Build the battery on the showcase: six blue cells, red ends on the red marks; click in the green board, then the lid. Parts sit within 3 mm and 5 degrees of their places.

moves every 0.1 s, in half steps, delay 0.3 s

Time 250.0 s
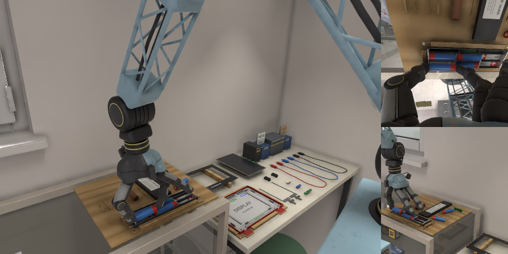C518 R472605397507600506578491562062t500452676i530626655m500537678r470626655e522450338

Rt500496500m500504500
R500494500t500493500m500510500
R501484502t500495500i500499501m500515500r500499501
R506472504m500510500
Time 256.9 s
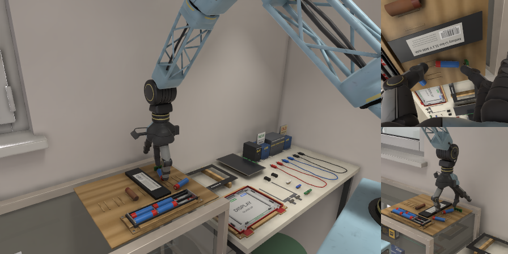C518 R476605458499600503464497593078t500448676i530625657m500549678r470625657e530457391

hold
R501502497
R502502495
hold
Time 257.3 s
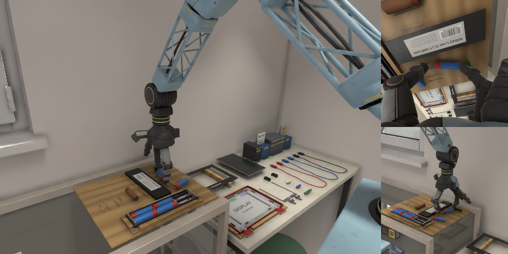C518 R476608457499600503464497593078t500448676i530625657m500549678r470625657e529457391

R500504500
R499506503
R499506503
R501504502
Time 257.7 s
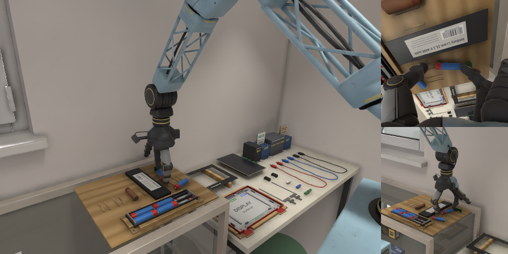C518 R476608457499600503464496593078t500448676i530625657m500550678r470625657e529457391

hold
R500502500
hold
hold
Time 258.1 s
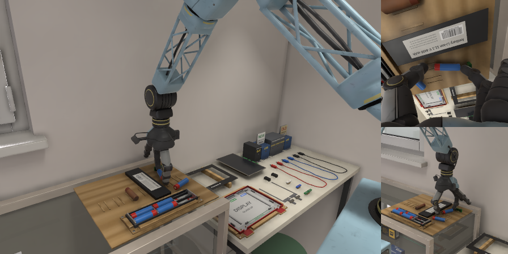C518 R476609457499600503464497593078t500448676i530625657m500550678r470625657e529458392

Rt500507500i500501499m500494500r500501499
Rt500511499
Rm500494500
Ri500501499m500495500r500501499
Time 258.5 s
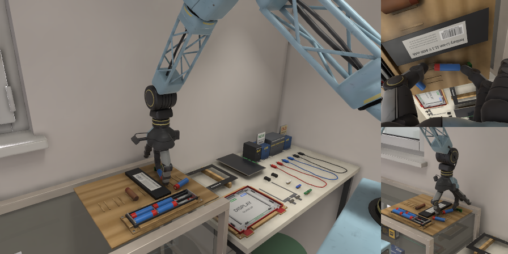C518 R476609457499600503464497593076t500449676i530625657m500549678r470625657e529458392

Rm500496500
Rt500503500m500495500
Rm500495500
Rm500494500
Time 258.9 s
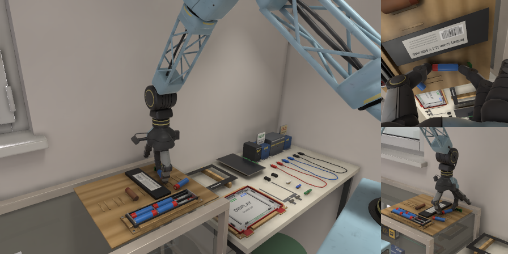C518 R476609457499600503464497593062t500458675i530626655m500543678r470626655e529458392

Rm500493499
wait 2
R500492500
R502480499
R502466499500498500500
R505456496500494500500
R508458488500482500500
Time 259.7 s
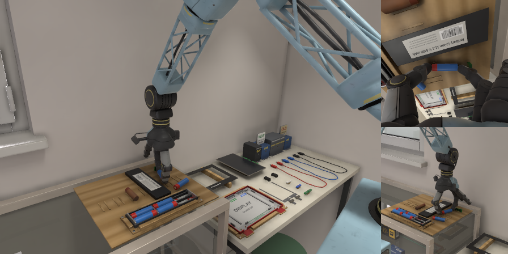C518 R476608457499600503464497593061t500457676i530626655m500542678r470626655e529457391

R515468477500468500500
R521482466500452500500
R527494453500436500500
R534498444501422502500
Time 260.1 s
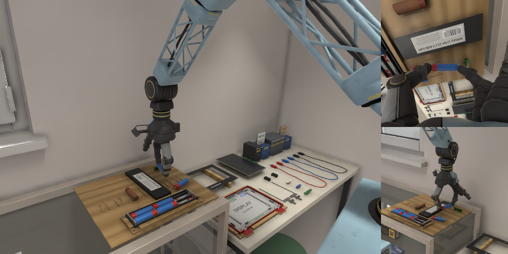C518 R478600455498600503456496590061t500457676i530626655m500542678r470626655e535452389

R540500437501410502500
R544500431501402502500
R543500429498400501500
R543498429498402501500
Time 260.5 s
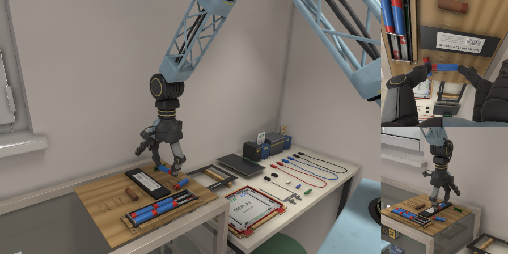C518 R483599445496600503419495558061t500457676i530626655m500542678r470626655e545445389

R542498432498406501500
R537498441499414503500
R532500449498426501500
R523502461498442501500
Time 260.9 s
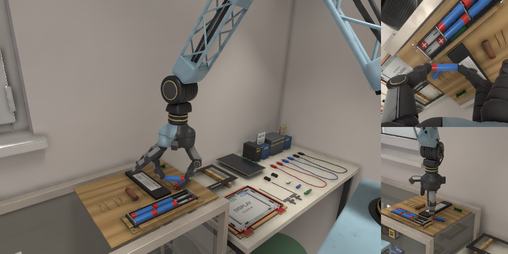C518 R492599431494600500401494491061t500457676i530626655m500542678r470626655e557439389

R517504472497458499500
R511508483497476499500
R505510492498488501500
R503510497498496501500
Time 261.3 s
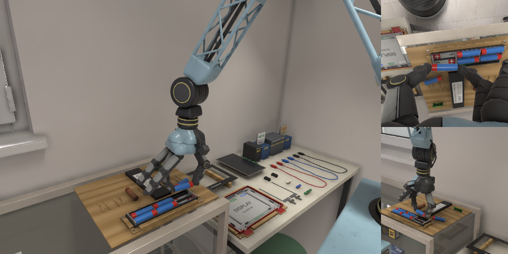C518 R498599421494600497417494444061t500457676i530626655m500542678r470626655e563437390

R502508499
hold
hold
hold
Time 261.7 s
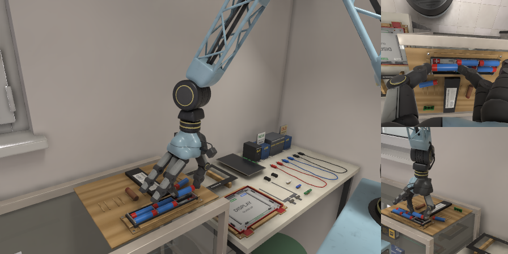C518 R499601419495600496422493437061t500457676i530626655m500542678r470626655e563438392

R500500500500502500500
R502500499
R504504499499504503500
R504508499499506503500
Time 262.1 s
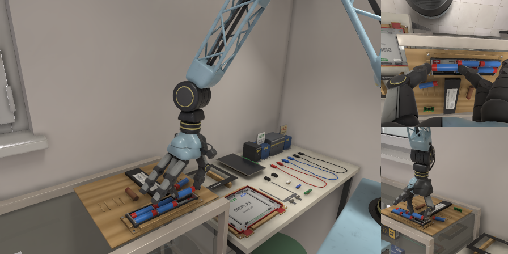C518 R499602419495600495422493438061t500457676i530626655m500542678r470626655e563438392

R504512500498506501500
R502514499
R500512500
R500506500
